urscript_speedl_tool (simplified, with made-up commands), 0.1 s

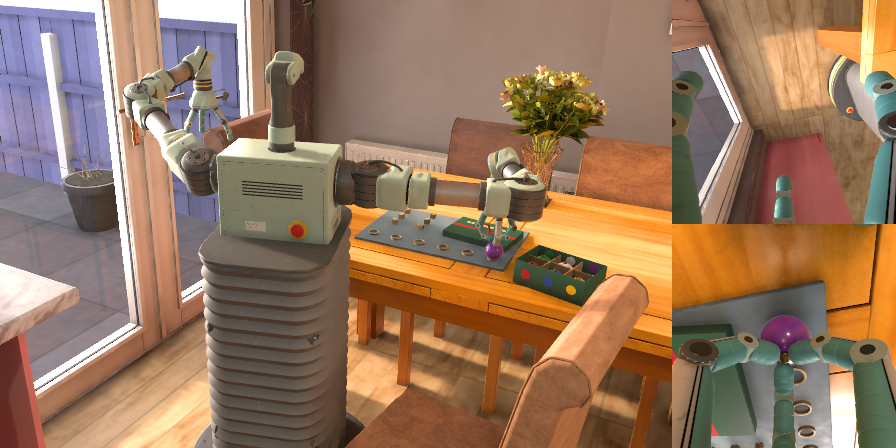R 467 778 1767, 0 100 0, -93 0 -36, 10, tips 0 -13 132, 11 7 132, -12 7 132. L -417 576 2153, 0 100 0, 98 0 -19, 142, tips 0 82 147, 71 -41 147, -71 -41 147. Base. Camera 1619, 1 38 93, 100 -1 0

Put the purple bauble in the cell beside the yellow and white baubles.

right: speedl(in_tool([0.000, 0.000, 0.000, 0.00, 0.00, 0.00]), a=5)
right: rq_move(250)
right: set_thumb([0.000, 0.011, 0.000])
right: set_index([-0.010, -0.010, 0.000])
right: set_middle([0.010, -0.005, 0.000])
left: speedl(in_tool([0.000, 0.000, 0.000, 0.00, 0.00, 0.00]), a=5)
left: rq_move(0)
left: set_thumb([0.000, 0.000, 0.000])
left: set_index([0.000, 0.000, 0.000])
left: set_middle([0.000, 0.000, 0.000])
set_base([0.000, 0.000, 0.00])
